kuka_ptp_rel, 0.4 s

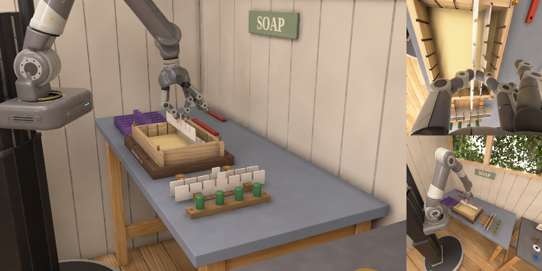R joints -13 19 21 124 -22 37 -2, 454 247 160, 10 7 -99, 80 59 12, 0, tips 0 -11 175, 30 95 176, 0 10 178, -30 95 176. Torso joints 799. Base. Camera 886 -1234 575, -21 93 -31, 98 22 -2

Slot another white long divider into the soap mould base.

PTP_REL {A1 3.42, A2 0.94, A3 2.81, A4 0.36, A5 0.74, A6 -1.29, A7 -0.78}
